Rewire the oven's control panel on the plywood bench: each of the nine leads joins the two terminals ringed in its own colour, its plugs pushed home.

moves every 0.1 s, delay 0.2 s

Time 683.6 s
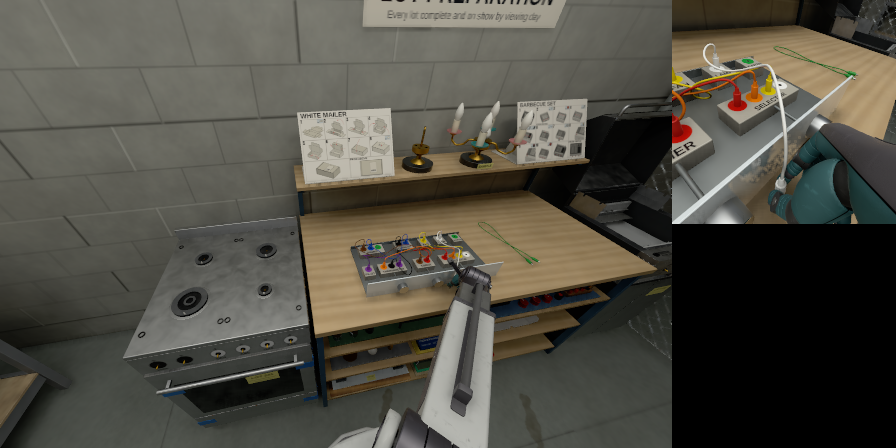C537 R618696408469590531585512550000t516543622i516565623m506536584r492530574l483531565e598643355

R499492501
R499493501t501513496i501490498m501499496r500499496l500499496
Rt501513495m501499496r500499496
Rt501514495m500499496r500499496l500500498
Rm500499496r500500496l500501499
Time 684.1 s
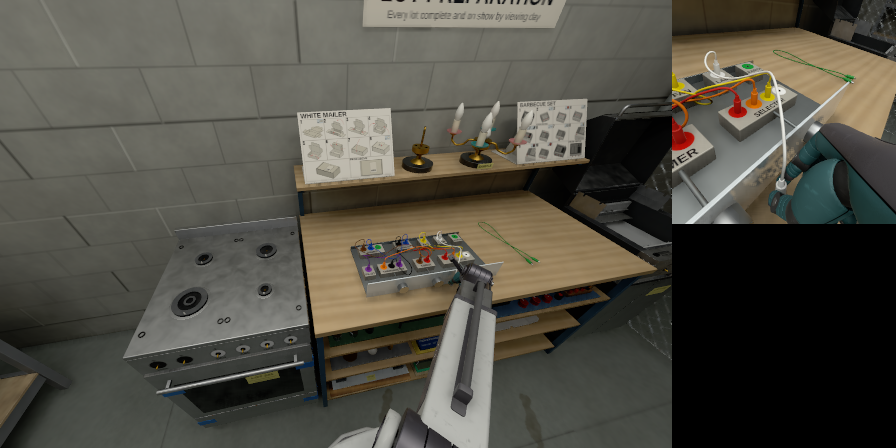C537 R618692408469590531586512550000t516542622i516563622m506536581r492529570l484530560e597640355

hold
R500502501m500499496r500500497l500501499
R500505501
R500507500m500499496r500500497
R499507500m501499496
R499506501
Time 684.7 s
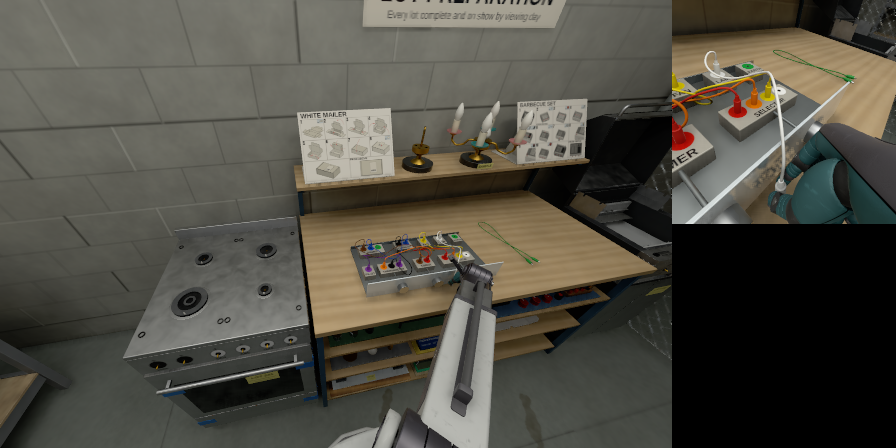C537 R618693408469590531585512550000t516542623i516563622m506535576r492528565l483531556e598642355

R500504501m500499497
R500502501
Rt502514494m500499497l501500501
hold
hold
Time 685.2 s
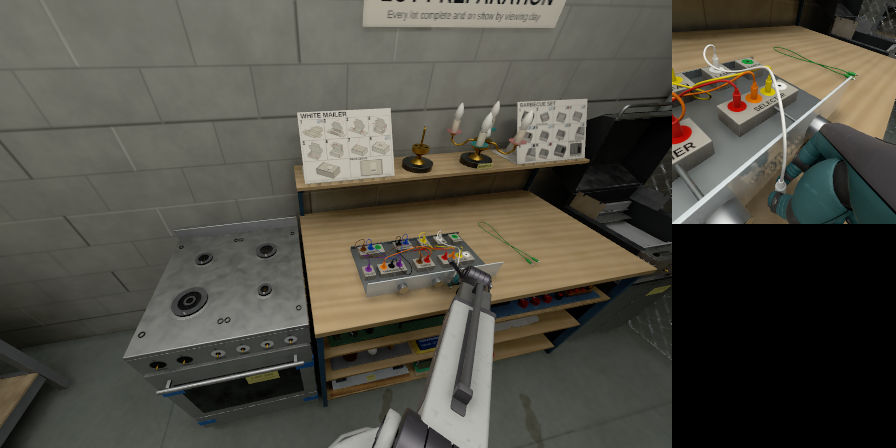C537 R618696408469590531585512550000t515542623i516563622m506534572r492528564l483531556e598643355

Rt501507497i501495499r500500499
Rt499500500i500499500m500500501r499500500l499500500
Rt500499500i500501500r499500500l499500500
Rt500499500r500500499l500501500
Rt500499500i500501500r501500500l501500500
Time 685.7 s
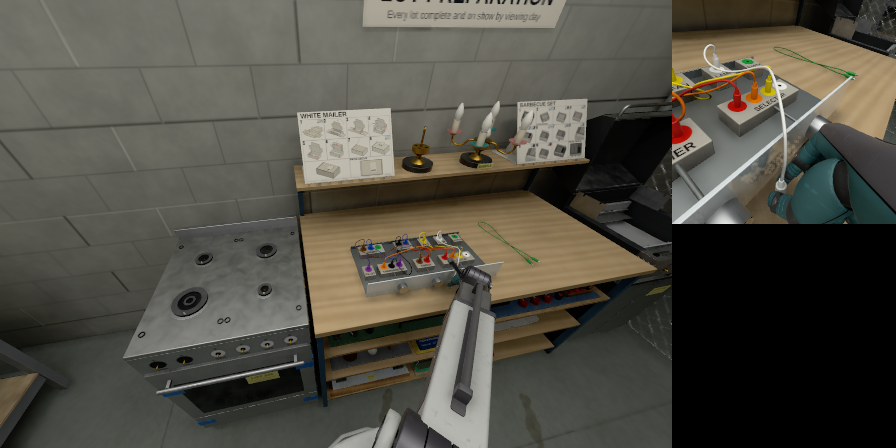C537 R618696408469590531585512550000t516542623i516564623m507534572r492528564l483531556e598643355

hold
Rt500495499i499505500r500500501l500500501
Rt500490499i500506500m500500506r499501505l500500507
Rt500490499m500502506r499501506l500499508
Ri500501500m499502510r499503507l500500506
